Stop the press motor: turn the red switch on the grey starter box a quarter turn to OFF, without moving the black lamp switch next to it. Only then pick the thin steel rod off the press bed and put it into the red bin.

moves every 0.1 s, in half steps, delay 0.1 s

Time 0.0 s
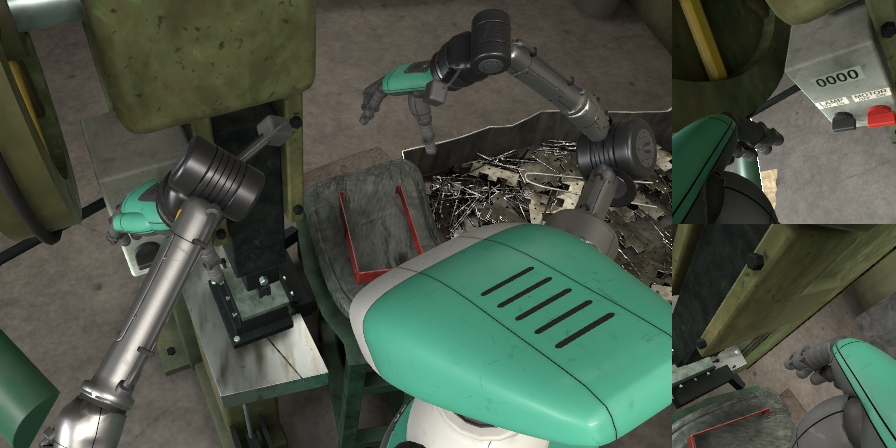C550 R529663433500600500419500559096t515488623i521606624m504606625r487607622l472604602e615668428 L460647361500600500581500441096t515512623i521394624m504394625r487393622l472396602e453630272

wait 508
Li501500500r500513502l500503502
Li502500500m501500500r500540494l502524507
Li502500500m502500500r502561468l506556494
Lr503551450l507561465
Lr502525452l504539454
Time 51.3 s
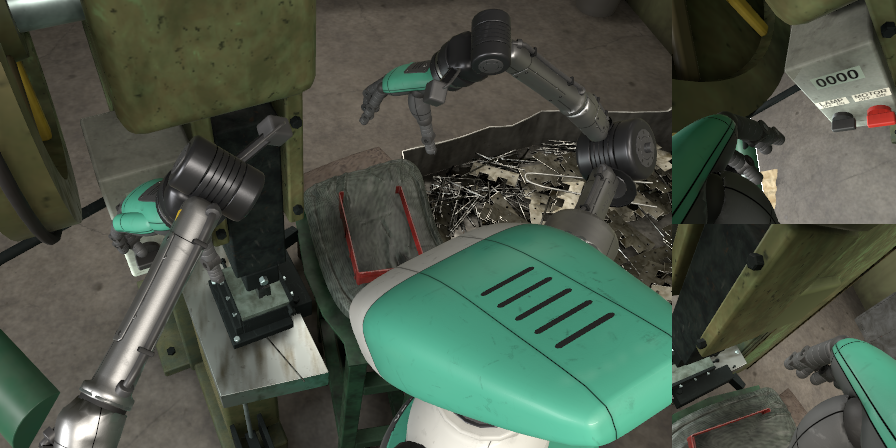C550 R529663433500600500419500559096t515488623i521606624m504606625r487607622l472604602e615668428 L460647361500600500581500441096t515512623i523395624m505394625r487435614l474423609e453630272

Lr501505474l502510464
Ll500499488
Lr500500498l501500497
Rm500497500 Lr500500499l501500498
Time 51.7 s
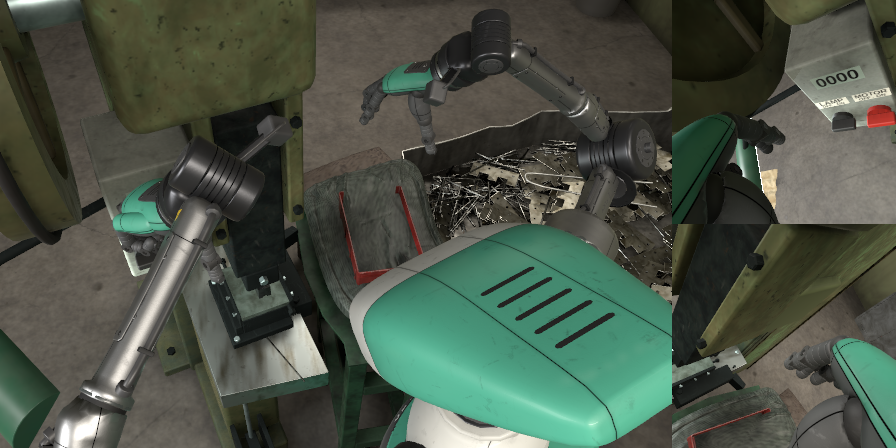C550 R529663433500600500419500559096t515488623i521606624m504606625r487607622l472604602e615668428 L460647361500600500581500441096t515512623i523394624m506394625r490460567l478462562e453630272

Ri498500500m500480498r500487501l500497502
Ri496500500m501453483r500460494l502476507
Ri495500500m502444459r502439468l506444494
Rm502460454r503449451l507439465 Ll500499499
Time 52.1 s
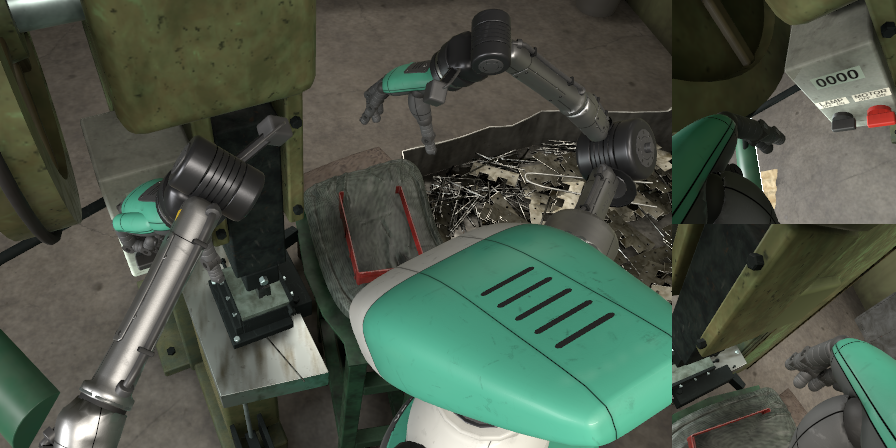C550 R529663433500600500419500559091t515488623i519606624m504583622r487590622l472598606e615668428 L460647361500600500581500441096t515512623i523394624m506394625r490460566l479462561e453630272

Ri498500500m501484467r502475452l504461454
Rm501497486r501495474l502490464
Rl501500487
Rr500500498
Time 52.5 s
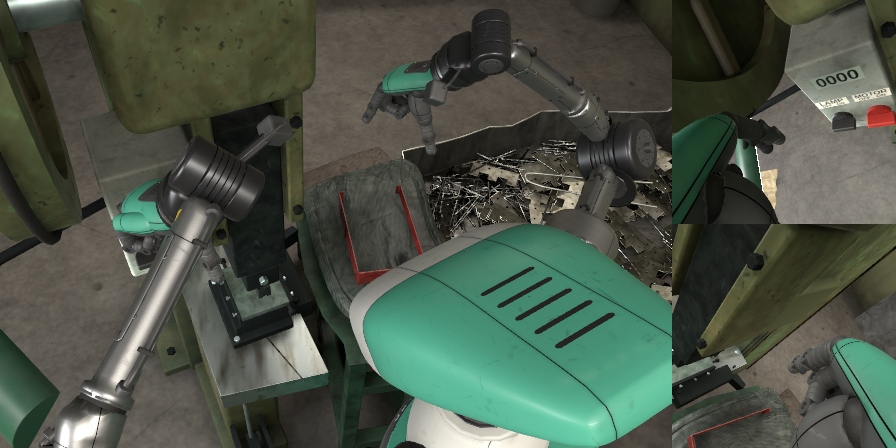C550 R529663433500600500419500559072t515488623i516605624m506544576r490540569l478538565e615668428 L460647361500600500581500441096t515512623i523394624m506394625r490460566l479461560e453630272

Rt500505501i500495501r500500499l500501498 L500506503503504505500t500495501i501509501m500506500
Rt500511501i500489501 L501516511507510514500t500489501i501514501m500511500
Rt500512501i500489501l500501498 L501530520512518526500t500489501i500514501m500512500
Rt500511500i499488496 L500544527517524536500t500487500i500511500m500512500
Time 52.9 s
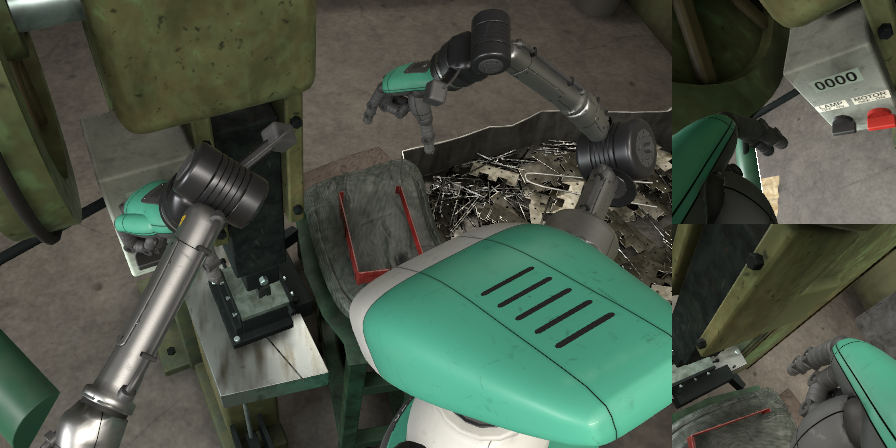C550 R529663433500600500419500559064t515493624i516599625m506544575r490540566l479539561e615668428 L459649362496600502579504439091t515507624i524403626m506399625r490460566l479461560e453631271

Rt500510494i499487487 L501552530520530541500t500488500i500511500m500512500
Rt500512487i501486483 L501554530520532544500t500487500i500509500m500512500
Rt500511483i501489487 L502554528521532545500t500494500i500504500m500505500e485532474
Rt501509487i502490494 L503556527521530542500t500496500i500502500m500505500e486532477
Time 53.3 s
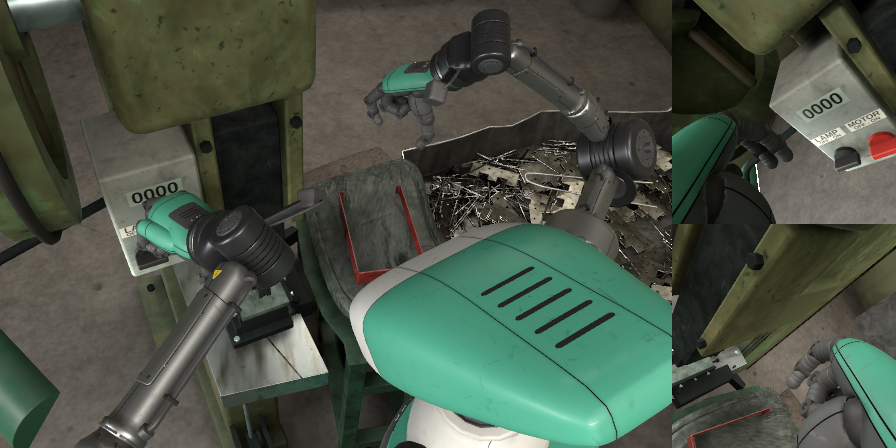C550 R529663433500600500419500559039t515509619i515581614m506544575r490540566l479539560e615668428 L458658369471594518561532427061t515492624i524417626m506415625r490460566l479461560e449637267

Rt501511494i501490499 L502558525521530542500t500496500i500503500m500502500
Rt501511498i501495500 L502558525520532544500t501483498i499510499m500509498r500500498l500500498
Rt501511499i500495500 L502558523521532545500t500498500i500501500m500502500r500500499l500501500
Rt500502499i500498499 L502556523521532545500t500503500i500497500m501499500r500500501
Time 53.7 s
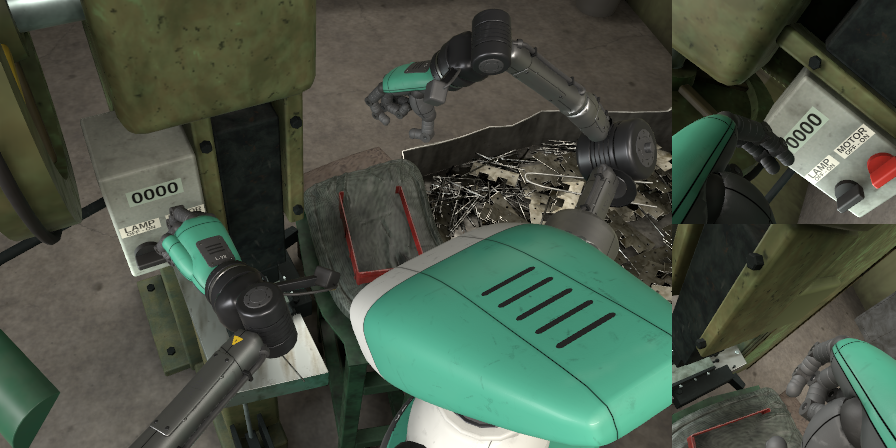C550 R529663433500600500419500559020t517522607i517569608m506544575r490540566l479539560e615668428 L458669375451578539530558424047t515484624i524422625m506420625r490460566l479461559e446645263

Rt500503498i502491496m500500497r500501498l500500498 L500558524523532544500t499508501r500500501l500500501
Rt500497500i500497500m500500499r500501500l500500499 L500558521523532544500i500498500m500498500e482568487
Rt501502500i500499501 L501558517521532545500
Ri500499501r500500501 L501558517521532545500
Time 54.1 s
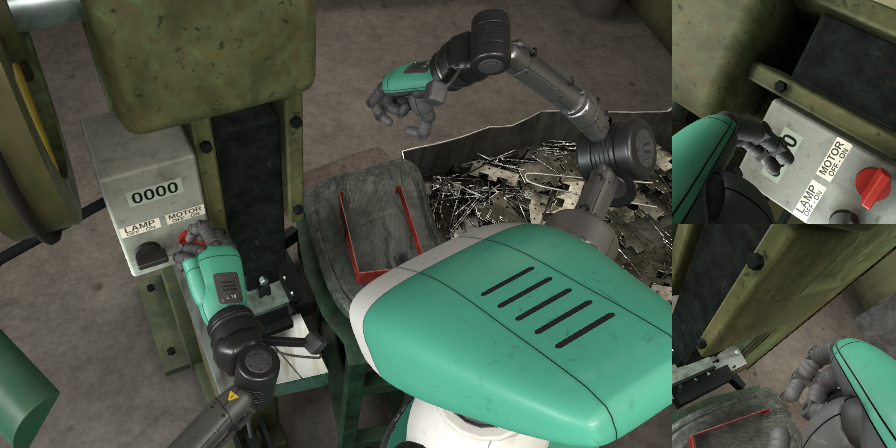C550 R529663433500600500419500559012t517526605i518563606m506544573r490541565l479539559e615668428 L458680381442553562494573432052t515486624i524420625m507420625r490460566l478461560e442658261

Rt501511497i502490496m500500498r500500498l501500499 L500558516521530545500
Rt500501500i500500501m500500501r500499500l500500501 L500560516521530545500e496560499
Rt500500501i499504501 L501558514520530544500e498546506
Rl500500501 L502554515518530540500e497536513
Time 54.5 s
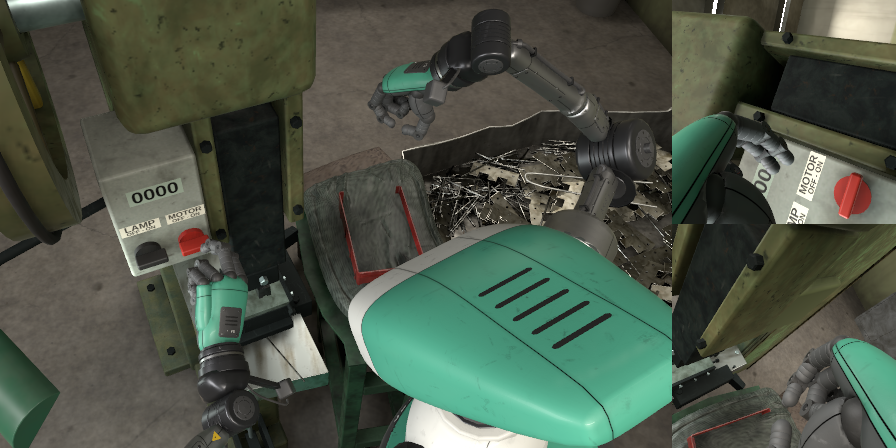C550 R529663433500600500419500559004t518532605i519558605m507543572r490541565l479539559e615668428 L457691385444524579458574448052t515487625i524420625m506419625r490460566l478461560e440672259

L502546513514526533500e497524519
L501532508512520526500
L502518504510512516500
hold
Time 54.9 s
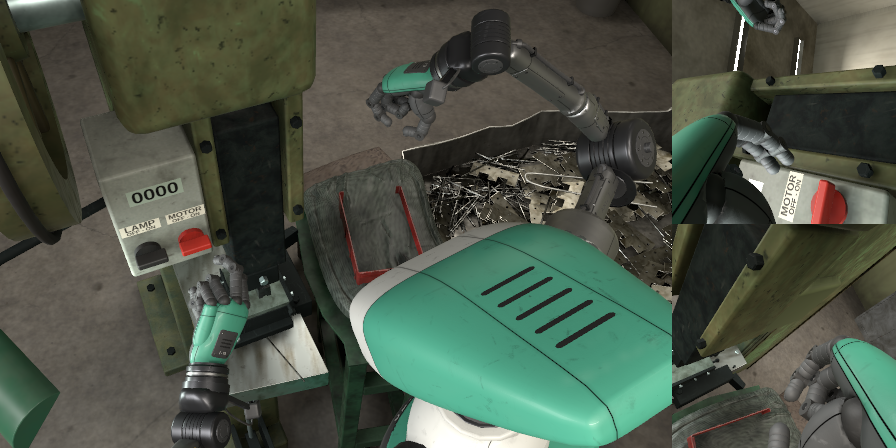C550 R529663433500600500419500559010t518529606i518565607m507543574r490540566l478539560e615668428 L458700388456503590433566465052t515487625i524420625m506419625r490460566l478461560e440678262

hold
hold
hold
hold
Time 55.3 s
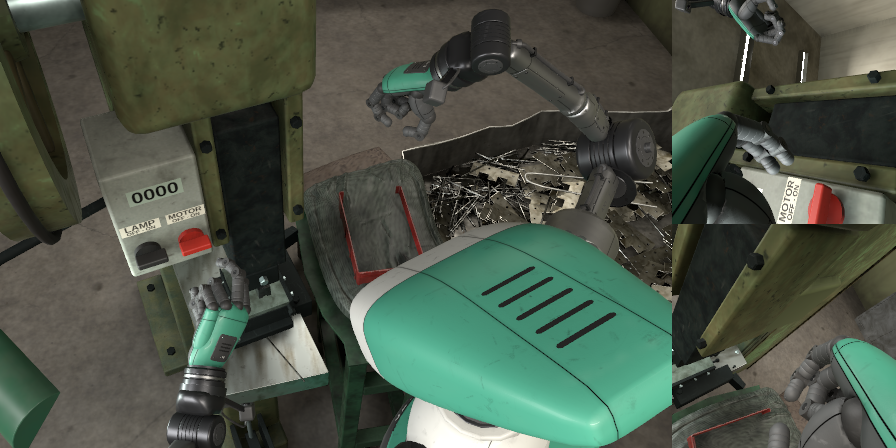C550 R529663433500600500419500559010t518529606i518565607m507543574r490540566l478539560e615668428 L458701388458500591431565468052t515487625i524420625m506419625r490460566l478461560e440678263

L500496500
hold
hold
hold
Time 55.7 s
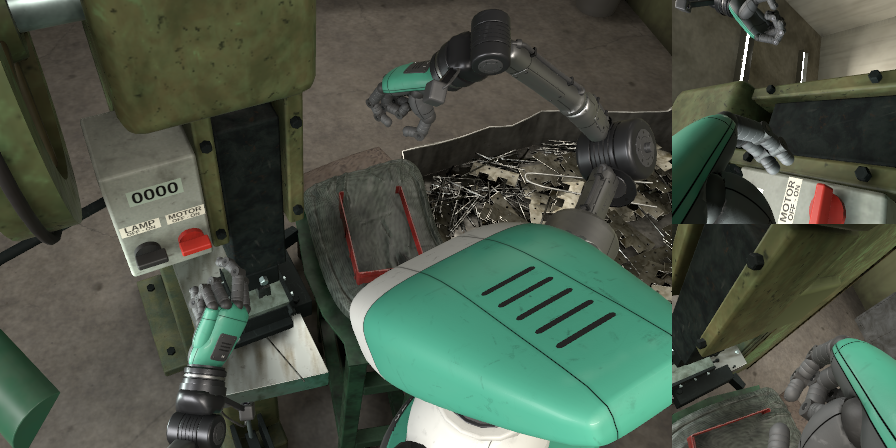C550 R529663433500600500419500559010t518529606i518565607m507543574r490540566l478539560e615668428 L458700388458500591431565468052t515487625i524420625m506419625r490460566l478461560e440678263

hold
hold
hold
hold
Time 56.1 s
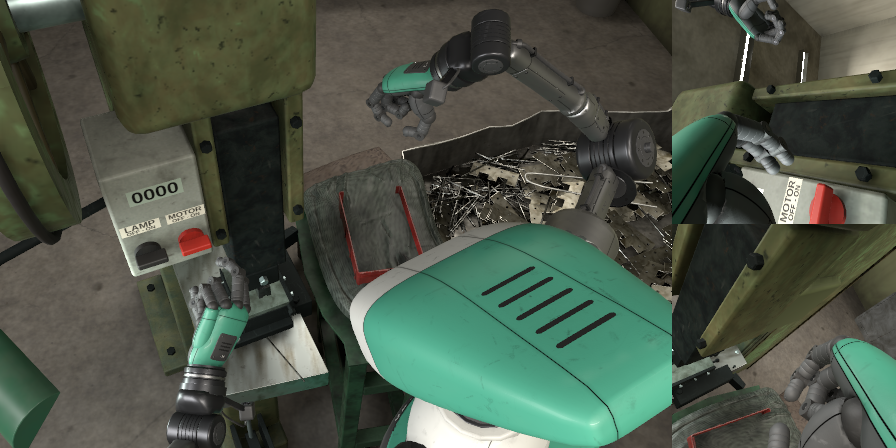C550 R529663433500600500419500559010t518529606i518565607m507543574r490540566l478539560e615668428 L458700388458500591431565468052t515487625i524420625m506419625r490460566l478461560e440678263

hold
hold
hold
hold
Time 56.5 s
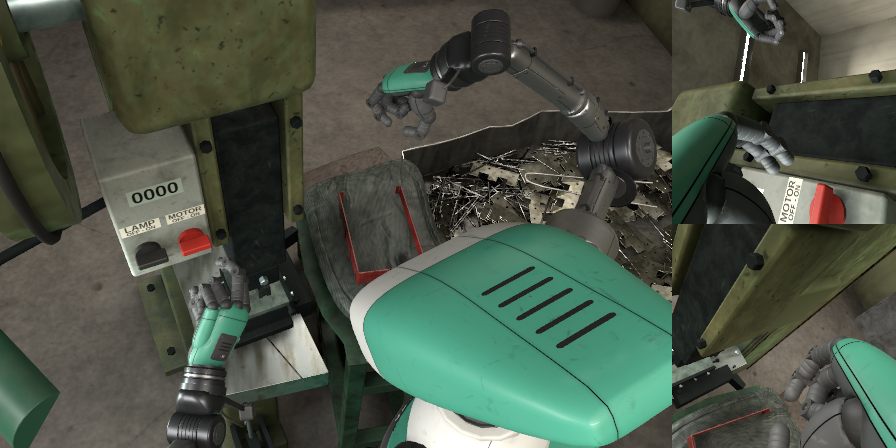C550 R529663433500600500419500559010t518529606i518565607m507543574r490540566l478539560e615668428 L458700388458500591431565468052t515487625i524420625m506419625r490460566l478461560e440678263

hold
hold
hold
hold
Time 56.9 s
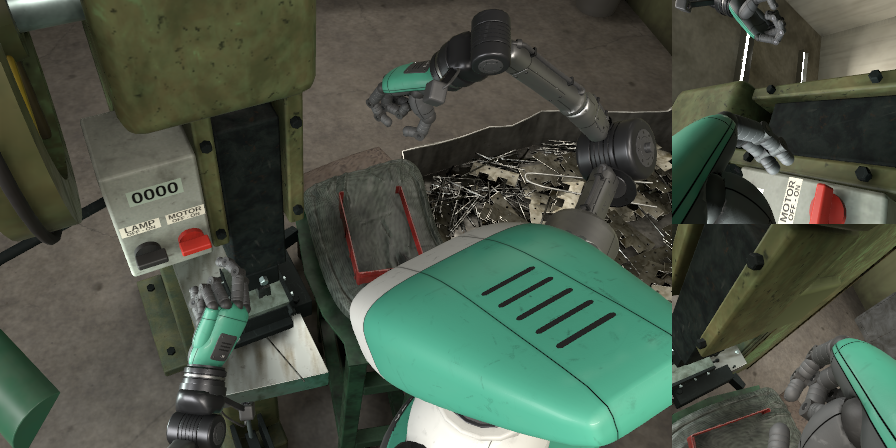C550 R529663433500600500419500559010t518529606i518565607m507543574r490540566l478539560e615668428 L458700388458500591431565468052t515487625i524420625m506419625r490460566l478461560e440678263

hold
hold
hold
hold
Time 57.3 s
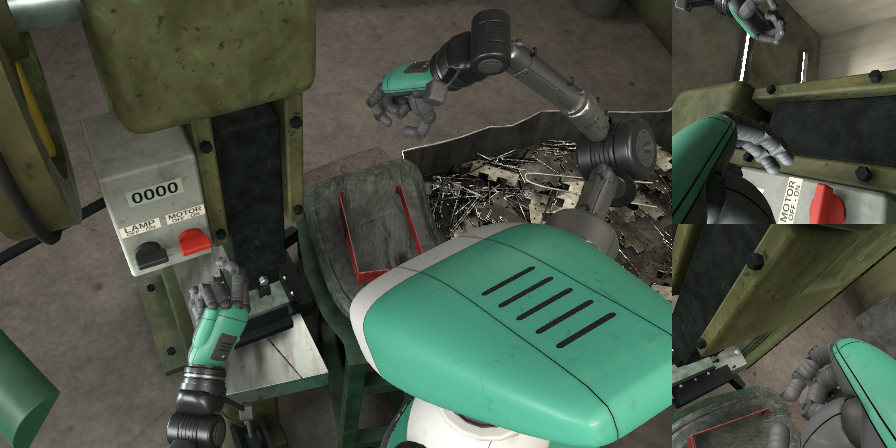C550 R529663433500600500419500559010t518529606i518565607m507543574r490540566l478539560e615668428 L458700388458500591431565468052t515487625i524420625m506419625r490460566l478461560e440678263

hold
hold
hold
hold
